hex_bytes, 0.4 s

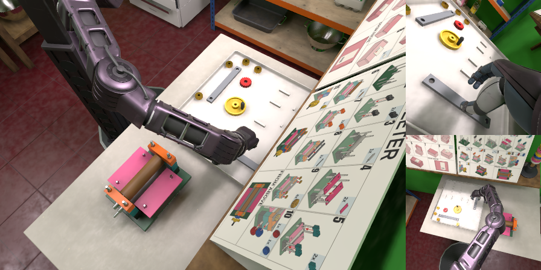R 72 736 358, 0 100 0, 62 0 79, 33, tips 13 16 105, 20 62 105, 6 62 105, -8 34 55, -18 33 50. Base. Camera 802, -4 88 48, 100 4 0

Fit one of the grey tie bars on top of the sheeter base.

8047EEA158008097FF94F800800800800800800800800800800800800800800800800800800
